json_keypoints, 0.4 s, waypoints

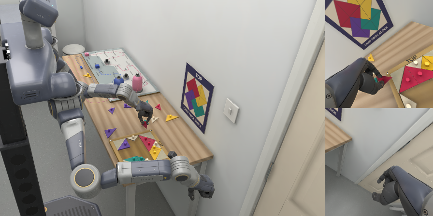R 476 -559 143, 0 0 -100, 100 0 0, 18, tips 15 24 125, 15 70 126, 7 43 74, -10 40 66, -22 39 60. L 508 7 77, 0 0 -100, -100 -5 0, 1, tips 15 -34 124, 16 -57 125, 6 -44 66, -10 -41 59, -22 -41 53. Base. Camera -54 -1153 1094, 40 71 -58, 89 -44 8
{"right": {"points": [476.5, -559.4, 263.2, 457.2, -559.4, 143.3, 495.0, -559.5, 143.2], "thumb": [14.8, 23.7, 124.6], "index": [14.8, 69.9, 125.6], "middle": [6.7, 43.2, 74.4], "ring": [-10.1, 40.3, 65.8], "little": [-21.7, 39.1, 59.8]}, "left": {"points": [507.9, 6.8, 197.4, 497.6, 6.5, 77.4, 518.7, 7.5, 77.4], "thumb": [15.2, -34.5, 123.7], "index": [16.2, -57.4, 125.1], "middle": [6.2, -43.8, 66.1], "ring": [-9.7, -41.4, 59.1], "little": [-21.6, -41.1, 53.5]}, "base": [0.0, 0.0, 0.000]}

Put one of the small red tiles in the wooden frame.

{"right": {"points": [476.5, -559.3, 263.4, 457.3, -559.3, 143.4, 495.0, -559.3, 143.3], "thumb": [14.9, 23.7, 124.6], "index": [14.7, 69.7, 125.6], "middle": [6.6, 43.1, 74.5], "ring": [-10.1, 40.3, 65.4], "little": [-21.1, 38.9, 59.1]}, "left": {"points": [466.6, -38.8, 190.5, 457.2, -41.9, 70.5, 475.9, -34.8, 70.5], "thumb": [15.3, -39.5, 123.1], "index": [16.8, -52.8, 123.6], "middle": [6.2, -43.8, 65.9], "ring": [-9.8, -41.5, 58.9], "little": [-21.3, -41.1, 53.4]}, "base": [-0.2, 0.2, 0.000]}
